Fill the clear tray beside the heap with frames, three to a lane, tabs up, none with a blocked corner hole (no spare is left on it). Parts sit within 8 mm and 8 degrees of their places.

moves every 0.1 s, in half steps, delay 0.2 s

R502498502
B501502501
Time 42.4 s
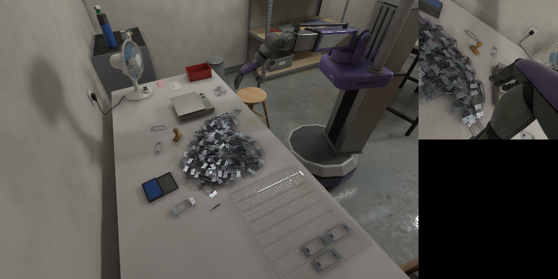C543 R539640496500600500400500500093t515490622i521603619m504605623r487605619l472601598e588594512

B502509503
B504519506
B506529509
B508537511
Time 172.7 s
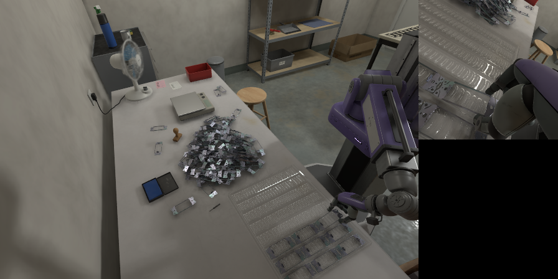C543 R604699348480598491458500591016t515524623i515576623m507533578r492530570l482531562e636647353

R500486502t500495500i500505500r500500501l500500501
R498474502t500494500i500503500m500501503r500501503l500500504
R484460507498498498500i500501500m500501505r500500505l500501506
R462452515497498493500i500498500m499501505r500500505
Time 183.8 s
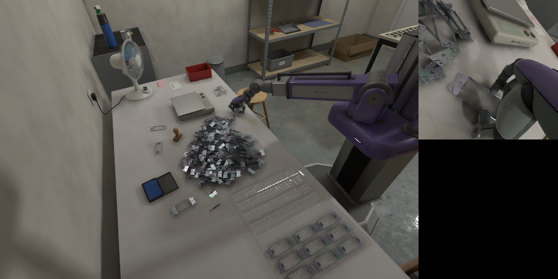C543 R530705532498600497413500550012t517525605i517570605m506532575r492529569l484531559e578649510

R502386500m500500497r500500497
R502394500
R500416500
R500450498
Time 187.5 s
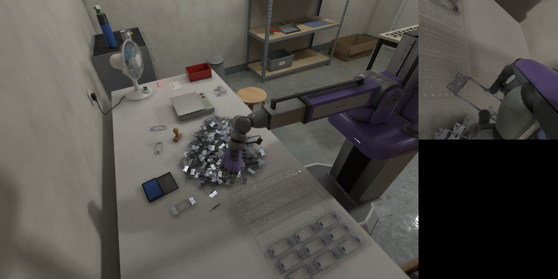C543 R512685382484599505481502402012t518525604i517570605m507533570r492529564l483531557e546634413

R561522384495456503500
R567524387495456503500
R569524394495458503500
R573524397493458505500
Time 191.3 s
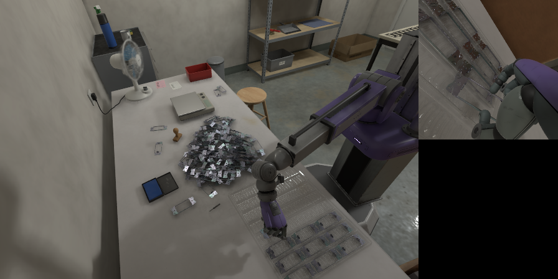C543 R540698335480597488542498409012t517525605i517570605m507533570r492529564l483531556e556646378

R500516502
R500506502
hold
hold
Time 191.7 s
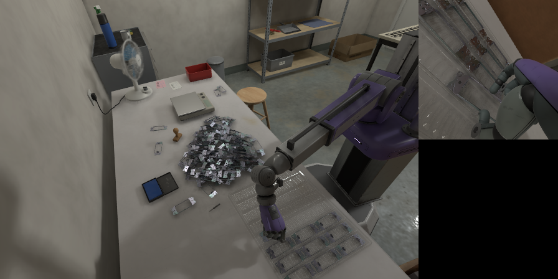C543 R540702335481597489542498409012t518525605i517570605m507533570r492529564l483531556e555650378

hold
Rt500506498i501494498r500500499
R502496500t499500500i501500500r500500501
Rt500499500i500501500r499500500
R500494502t500495501i499505501m500500505r500500503l500499503
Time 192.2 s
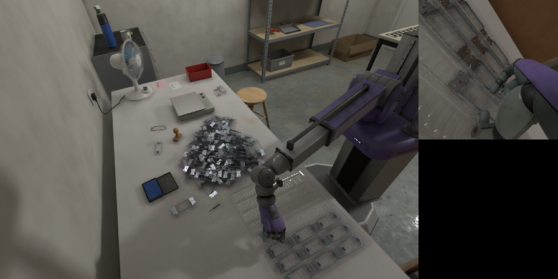C543 R540703335481597489542498409011t518526605i517570605m507533570r493529564l483531556e555650378

R500494502t499493501i498507500m500501510r500499505l499500508
R500492502m500502511r499502509l499500507
R502478502m500503510r499502507l499502510
R502462502i500501500m500502507r499501504
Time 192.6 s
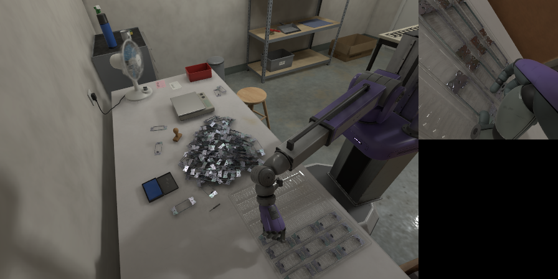C543 R539702335481597489542498409018t517521606i517575605m507533577r493528569l483530561e555649378

R502450502m500502505r500501503l500502505
R502454502r500501503
R502468502l501501502
hold
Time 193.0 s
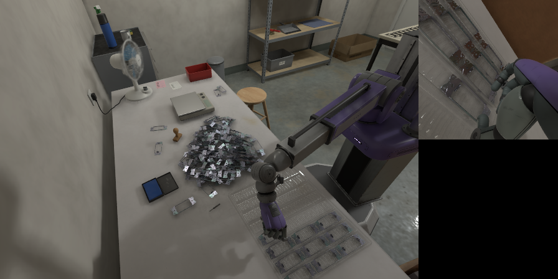C543 R540695335480597489542498409022t516519606i516576605m507536586r492530576l482532569e555643378

hold
R500498500l500500501
hold
hold
B500499500
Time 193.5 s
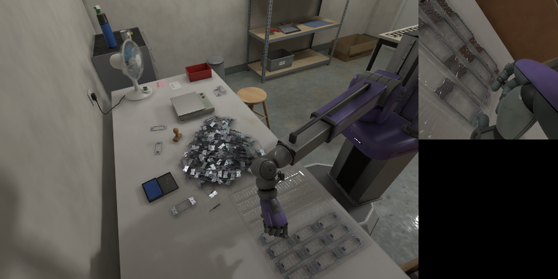C543 R540693335481597489542498409022t516519606i517576605m507536586r492531578l482532570e555641378

B502492500
B504478500
B507461499
B510450499
B511444499
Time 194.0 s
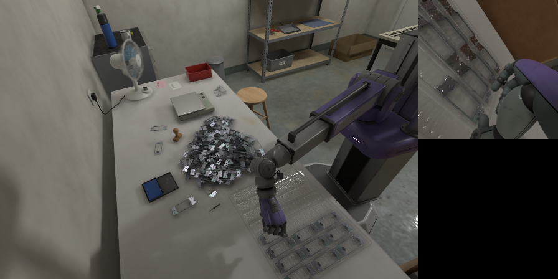C543 R537693340480597489542498409022t516519606i517577605m507536586r492531578l482532570e552641386

B511444499
B510449499
B508460499
B505476500
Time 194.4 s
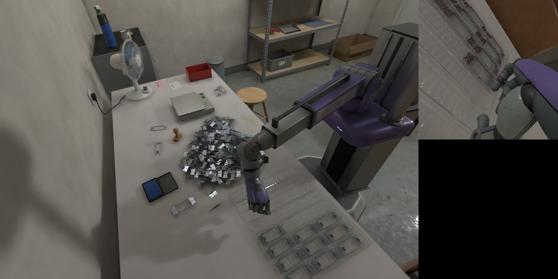C543 R527692362481597489542498409022t516519606i517577605m507536586r492531578l482532570e542641407

hold
hold
hold
hold
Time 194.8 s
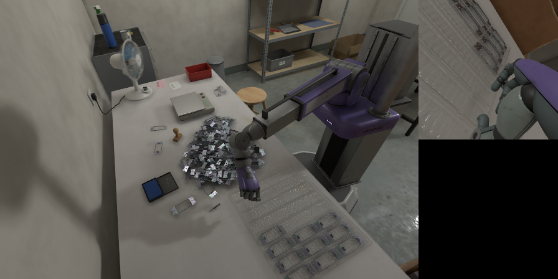C543 R524693369481597489542498409022t516519606i517577605m507536586r492531578l482532570e540641412

hold
R500494508503508495500
R497490516507520487500
R494482529513538476500
